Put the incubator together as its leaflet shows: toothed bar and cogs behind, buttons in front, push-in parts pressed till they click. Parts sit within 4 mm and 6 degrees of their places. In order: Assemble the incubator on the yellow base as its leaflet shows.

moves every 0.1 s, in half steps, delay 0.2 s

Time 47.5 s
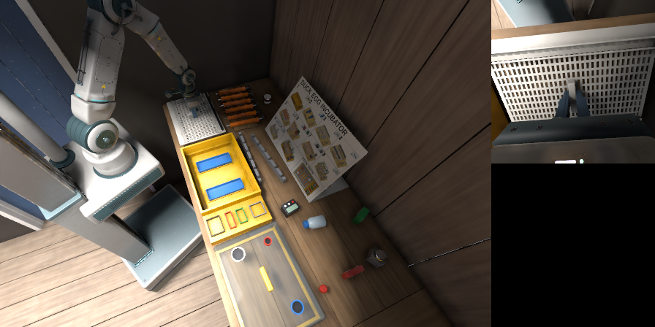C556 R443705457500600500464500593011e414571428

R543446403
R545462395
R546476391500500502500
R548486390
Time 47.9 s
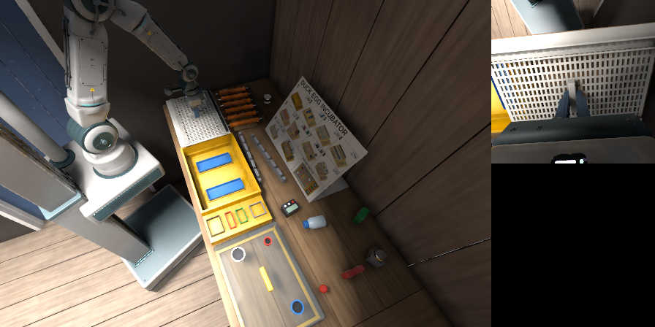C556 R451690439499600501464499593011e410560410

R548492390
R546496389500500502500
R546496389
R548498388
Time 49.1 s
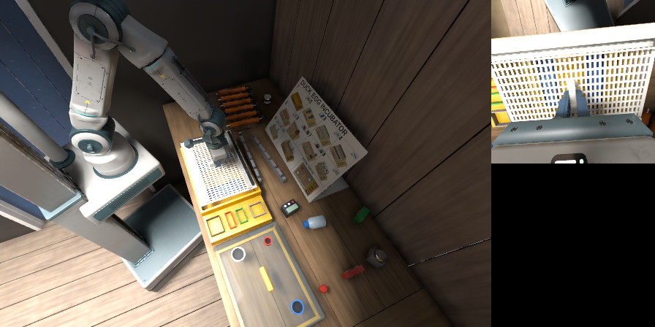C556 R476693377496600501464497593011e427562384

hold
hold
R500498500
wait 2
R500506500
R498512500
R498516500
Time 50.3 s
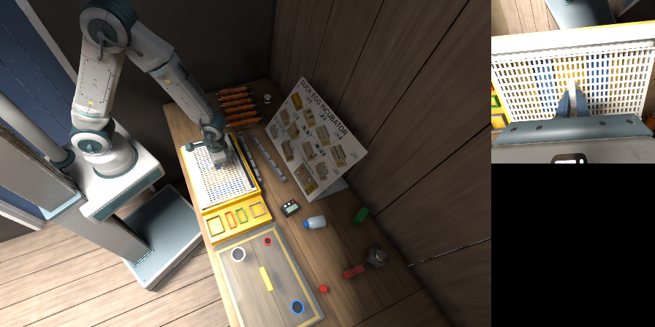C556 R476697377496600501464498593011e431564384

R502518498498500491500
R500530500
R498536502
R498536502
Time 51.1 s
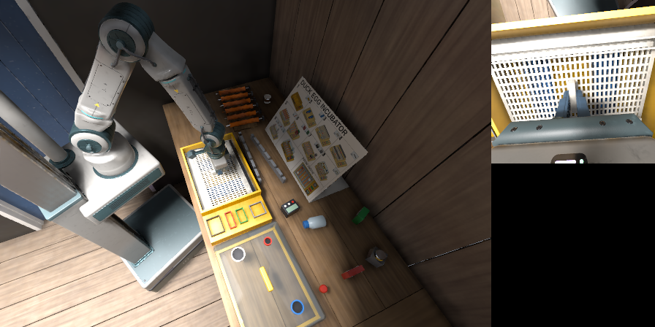C556 R477707376500600500464500593011e439570383

hold
R498502500500500500500
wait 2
R500498500
hold
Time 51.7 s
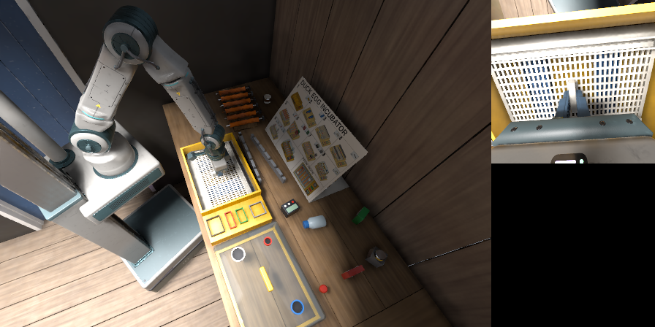C556 R477709376500600500464500593011e440571383

hold
hold
R500500500500500500512
hold
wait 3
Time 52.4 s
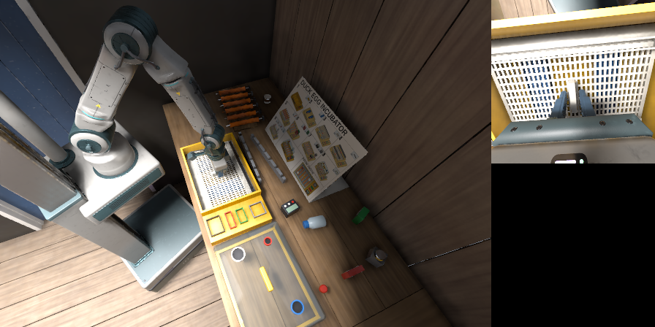C556 R477709376500600500464500593023e440571383

hold
R500484500
R502466500500502500500
R515448507500512500500
R534440515500526500500
R559456529500542500500
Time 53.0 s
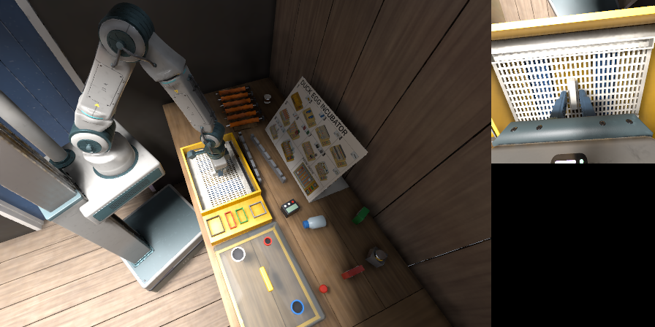C556 R477705376500600500464500593023e437568383

R578478537500556500505
R582494538500562502500
R576496537500562500500
R572498536500562498500
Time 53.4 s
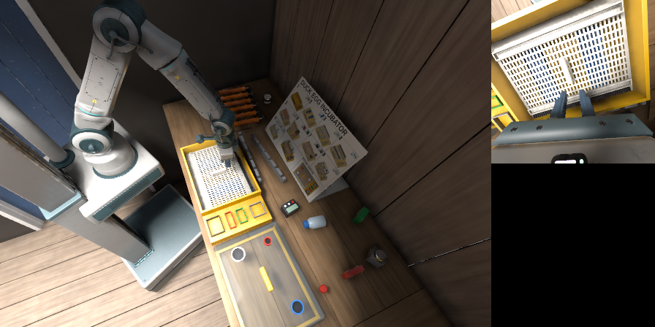C556 R488696382500600500493500600025e435568390

R571498533500562500500
R573498534500562500500
R573500534500562498500
R576506535500562498500
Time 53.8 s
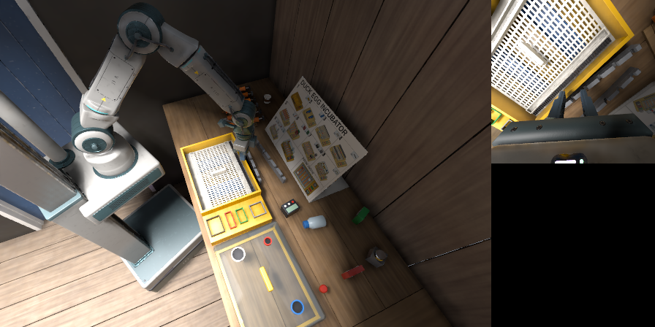C556 R505695389500600500539500592028e442576400

R576514535500560500500
R567534531500554500500
R550550523500546498500
R526548512500528498500
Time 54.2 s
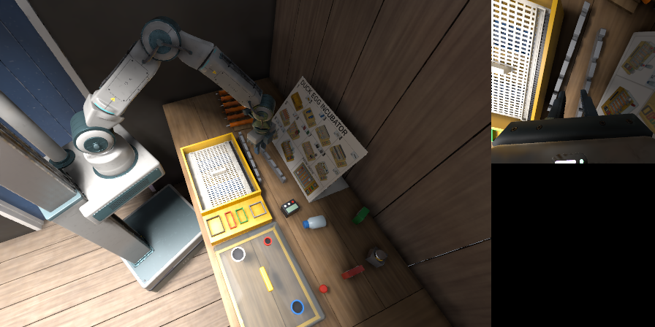C556 R521696397500600500576500566028e450587408

R509534504502512498500
R500516500
hold
R500500500
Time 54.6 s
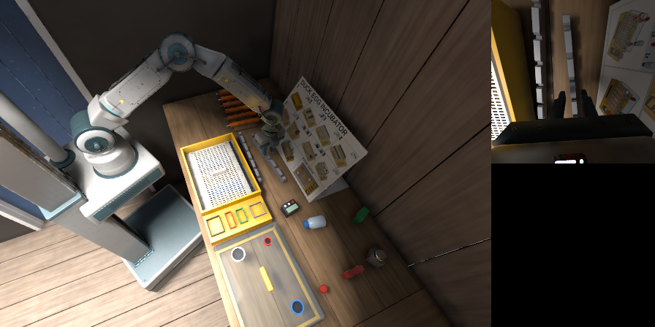C556 R528705400500600500588500547028e456597411

hold
hold
hold
R500520500498500500500
R500538500
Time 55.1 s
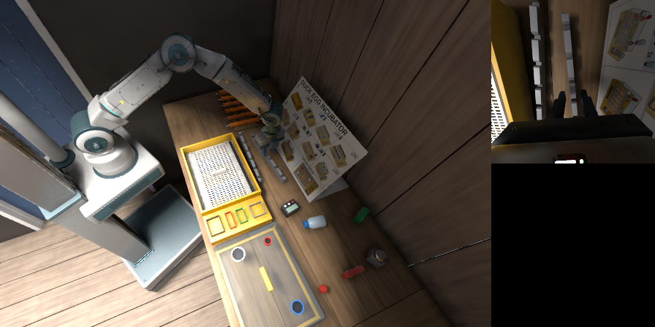C556 R528706400501600501588499547028e456598411

R502540500
R500528498
R500514500
hold
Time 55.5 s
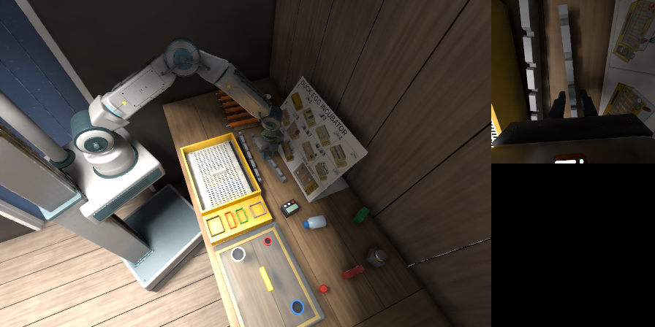C556 R528713400501600500589500547028e458601412

hold
R498500500500500500472
hold
hold
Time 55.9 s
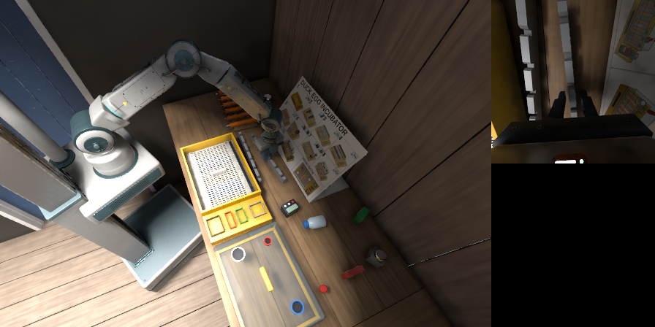C556 R528714400501600500589499547027e459602412

hold
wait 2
R500480500
R497456497500500502500
R476426489499502504500
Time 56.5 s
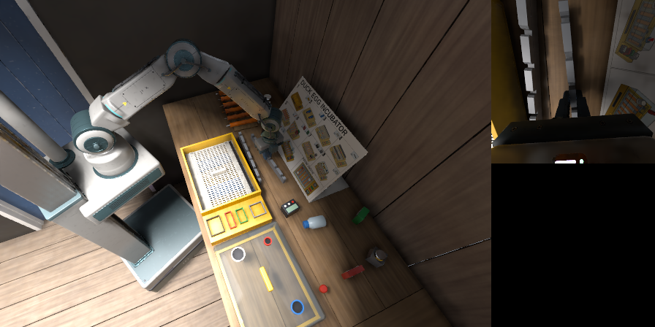C556 R528714400501600500589499547011e459602412

R452410477498504508500
R424420465498504510500
R401444457496504511500
R390466452496504511500
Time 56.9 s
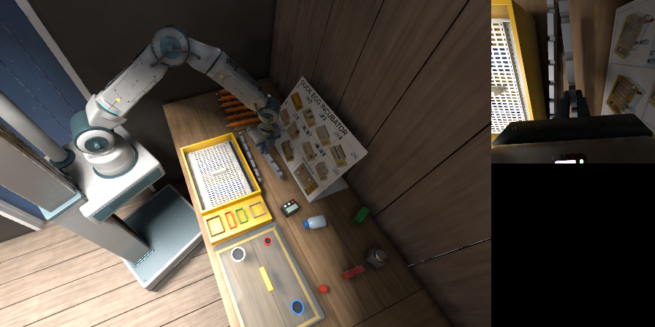C556 R521698397497600499589503545011e453592411

R386478449498506512500
R384488447497506514500
R383492446497506514500
R382492448495504513500
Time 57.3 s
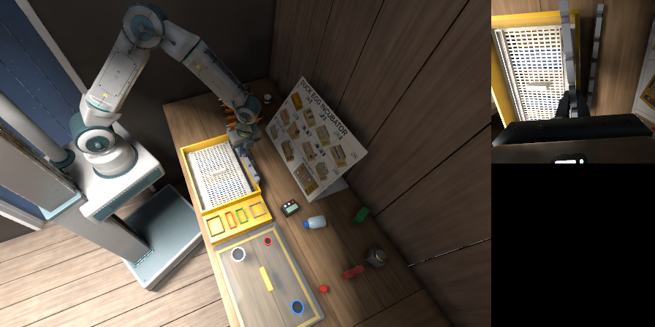C556 R497691386490599498590510541011e441577408

R382494448495504513500
R384500447496504511500
R392508451496504509500
R425528466498504508500
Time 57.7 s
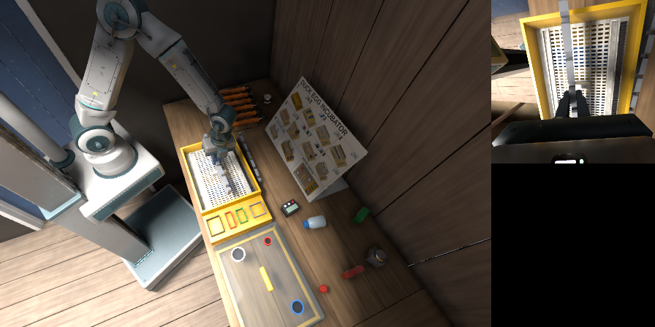C556 R472690376481598496590519538011e431568403

R463544482
R487544493
R496530499
R498514500
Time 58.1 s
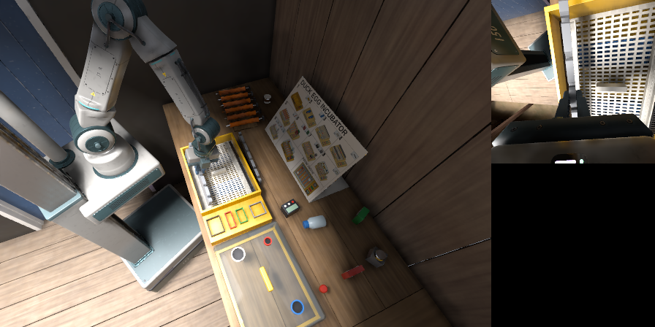C556 R459697370476597495590524536011e430567400

hold
hold
hold
hold
R500500500
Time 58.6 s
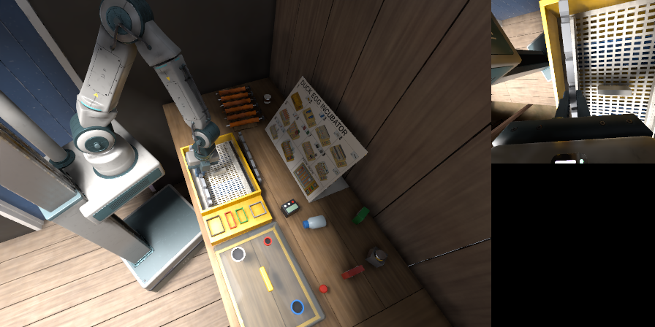C556 R458700369476597495590524536011e434569401

R500504500
R500508500498500500500
R500510500
R500512500
R502510498
R507506497
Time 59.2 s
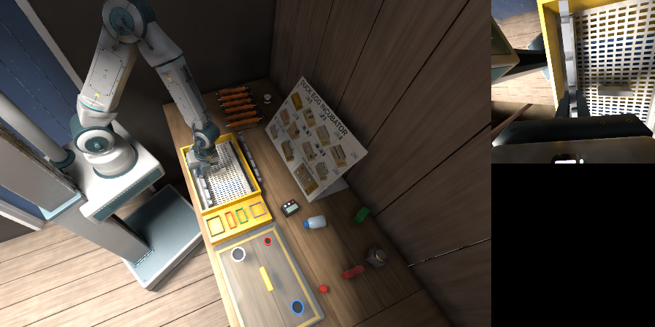C556 R458701370477597494590524536011e435570401

R507502497503500497500
R500502498505500487500
R497502497508500479500
R497502497509500475500
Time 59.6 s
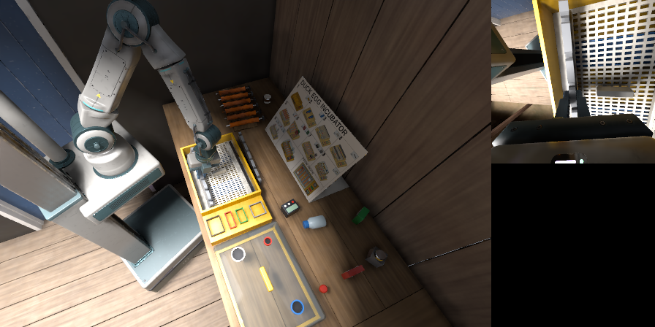C556 R459703369477597495591523536011e436571400

R496502499509500475500e479476455
R496504499504500480500
R498508500501500488500
R498508502497500493500
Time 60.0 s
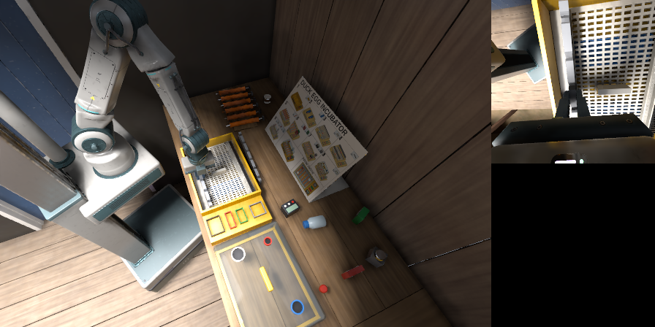C556 R459704369494600501593505536011e432566391

R498506502
R498504502
hold
hold
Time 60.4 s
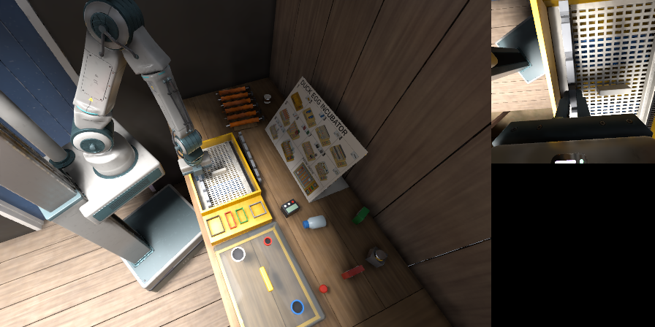C556 R458705369500600500593500536011e432565388

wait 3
R500502500500500500510
R500502500500500500508
hold
hold
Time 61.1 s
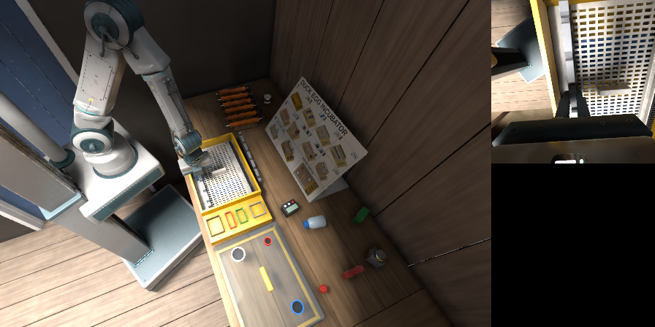C556 R458706369501600500593500536021e432565388

hold
hold
hold
hold
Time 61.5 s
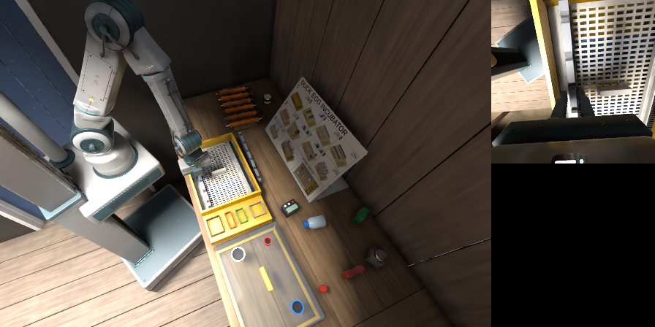C556 R458706369500600500593500536019e432565388

R500482500
R502464500
R510440508
R525424518
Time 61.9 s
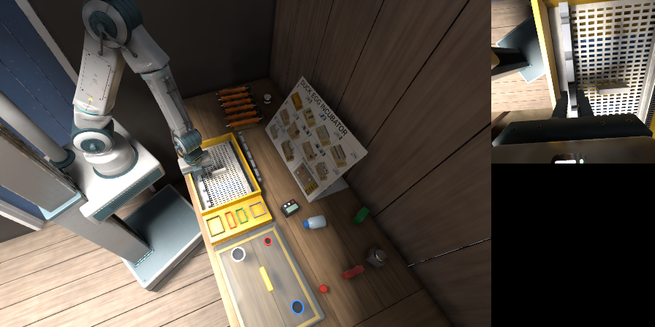C556 R458703369500600500593500536019e431565389

R550422533
R570430546500502502509
R583436552500504502500
R586438555
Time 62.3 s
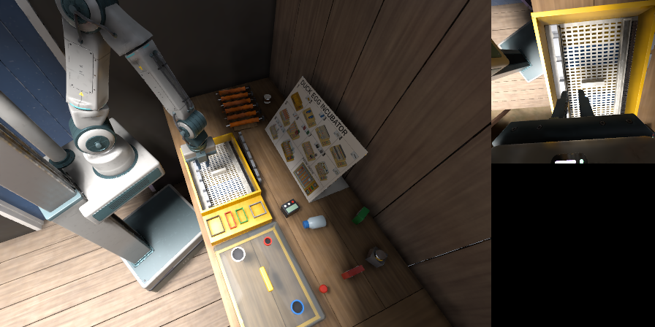C556 R466688374501600500593499536020e418559394

R586440557500502500500
R588446557500504498500
R591464560
R591490560500502500500
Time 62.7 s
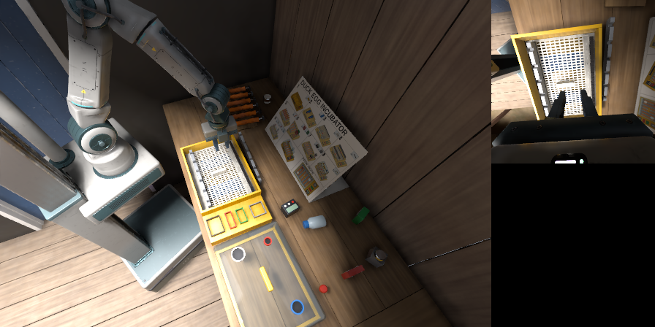C556 R484675385500600500594500534028e417560401

R583534552500502500500
R567574543
R543600528502502498500
R525610516502504498500
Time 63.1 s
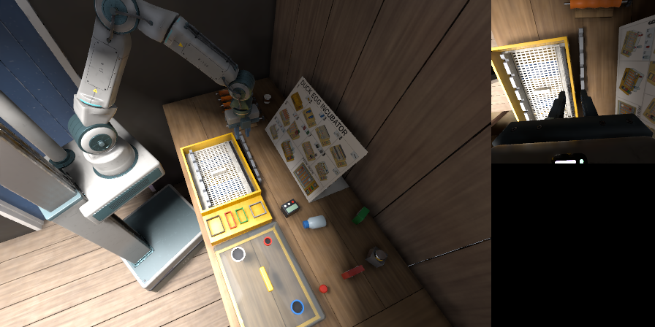C556 R502676397500600500595500532028e428568410

R513606507
R505592503
R502566500
R500540500
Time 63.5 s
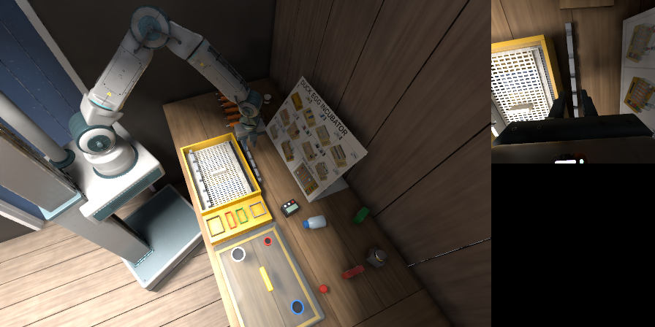C556 R508698401500600500595500531028e441581415

R500518498
hold
hold
hold
